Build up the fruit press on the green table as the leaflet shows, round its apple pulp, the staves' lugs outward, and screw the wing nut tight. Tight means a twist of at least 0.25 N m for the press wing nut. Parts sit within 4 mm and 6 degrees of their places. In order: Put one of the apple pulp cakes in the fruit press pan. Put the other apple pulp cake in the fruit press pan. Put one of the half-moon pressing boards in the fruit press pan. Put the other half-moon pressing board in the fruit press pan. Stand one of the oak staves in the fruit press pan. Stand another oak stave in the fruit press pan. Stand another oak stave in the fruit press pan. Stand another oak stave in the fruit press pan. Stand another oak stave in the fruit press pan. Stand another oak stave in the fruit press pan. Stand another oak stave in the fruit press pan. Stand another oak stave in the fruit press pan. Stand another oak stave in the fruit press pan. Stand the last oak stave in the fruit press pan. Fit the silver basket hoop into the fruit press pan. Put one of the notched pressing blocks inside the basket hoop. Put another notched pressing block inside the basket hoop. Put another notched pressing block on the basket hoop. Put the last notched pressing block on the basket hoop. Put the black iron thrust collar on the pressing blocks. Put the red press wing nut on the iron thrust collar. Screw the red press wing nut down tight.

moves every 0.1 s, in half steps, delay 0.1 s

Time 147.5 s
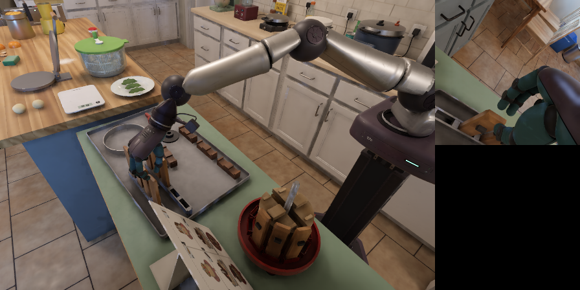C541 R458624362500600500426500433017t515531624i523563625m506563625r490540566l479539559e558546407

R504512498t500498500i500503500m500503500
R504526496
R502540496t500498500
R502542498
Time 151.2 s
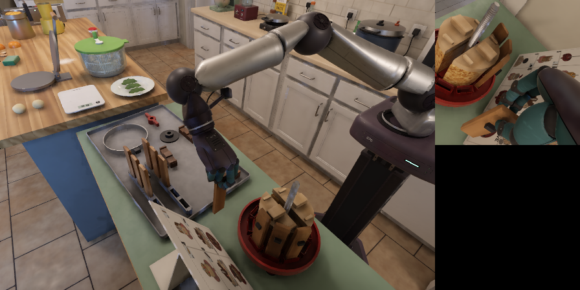C541 R508610346499600500574501433006t515536624i523558625m506557625r490542556l478542551e559543409

R606492470500402498500
R590498476500416498500
R567504484502440498500
R539504490502466498500
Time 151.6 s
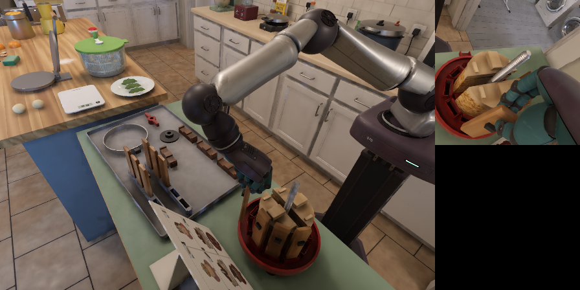C541 R524610341499600499598500479006t515536624i523558625m506557625r490542556l478542551e559540403

hold
R508498499500494500500t501519493m500491496r499501499
R504498502500498500500
hold
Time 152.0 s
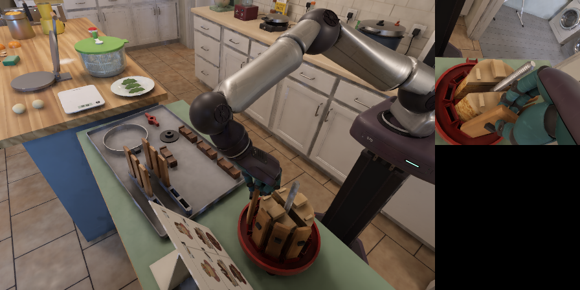C541 R527610341500600500599500490006t515536624i523558625m506557625r490543556l478542551e559539401

hold
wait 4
R508504501498496498500
R514512501496494496500
R514522501
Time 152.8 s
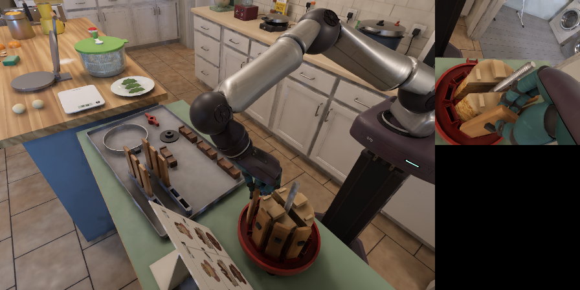C541 R528610341501600499600499491006t515536624i523558625m506557625r490543556l478542551e559540401

R508530501498496498500
R504534502
R502534500
R502524500
